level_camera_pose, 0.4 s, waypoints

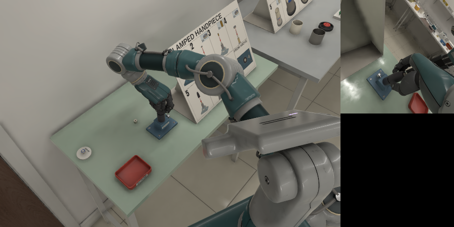R -54 751 650, 1 100 -1, 93 -1 -36, 21, tips 15 29 124, 24 65 126, 6 65 125, -10 40 62, -21 39 56. Base. Camera 864, -2 77 64, 100 3 0
R487688413501600499593499464021t500500500i500500500m500500500r500500500l500500500 B500500500

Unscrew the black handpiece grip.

R487688412501600499587500549006t501511497i499494498m500495499r500500496l500501497
